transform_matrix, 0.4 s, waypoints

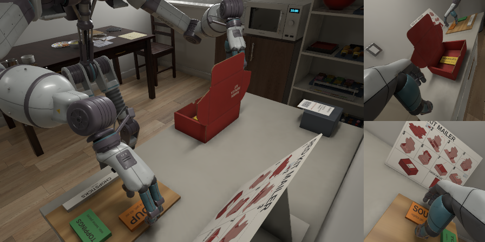R 882 -426 50, 0 0 -100, 100 -5 0, 75, tips 21 10 153, 30 106 155, 5 106 154. L 698 272 156, 0 1 -100, -82 57 1, 61, tips 21 -18 153, 30 -99 154, 6 -99 154. Base. Camera 1247 -659 565, -57 61 -54, 74 67 -2
right matrix: 0.049 0.999 -0.005 0.882 0.999 -0.049 0.001 -0.426 0.001 -0.005 -1.000 0.050; gripper: 0.075; thumb: 0.021 0.010 0.153; index: 0.030 0.106 0.155; middle: 0.005 0.106 0.154
left matrix: -0.570 -0.822 -0.002 0.698 -0.822 0.570 0.010 0.272 -0.007 0.008 -1.000 0.156; gripper: 0.061; thumb: 0.021 -0.018 0.153; index: 0.030 -0.099 0.154; middle: 0.006 -0.099 0.154
base: 0.000 0.000 0.000

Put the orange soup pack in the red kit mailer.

right matrix: 0.049 0.999 -0.005 0.882 0.999 -0.049 0.001 -0.432 0.001 -0.005 -1.000 0.024
